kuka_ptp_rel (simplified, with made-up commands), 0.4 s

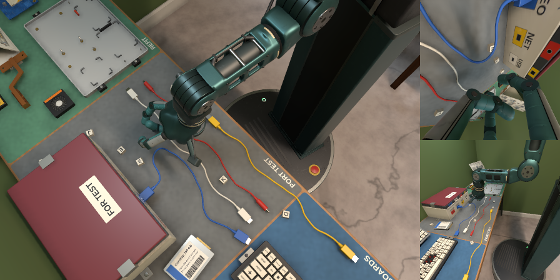R joints -8 -5 96 -5 -85 43, 444 -31 874, 61 -42 -68, 56 -38 74, 38, tips 0 30 106, 22 13 152, -23 13 152. Torso joints 823. Base. Camera 444 300 1594, -15 -31 -94, -87 50 -3

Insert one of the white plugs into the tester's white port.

PTP_REL {A1 7.84, A2 6.10, A3 -8.93, A4 -1.34, A5 0.56, A6 20.52}
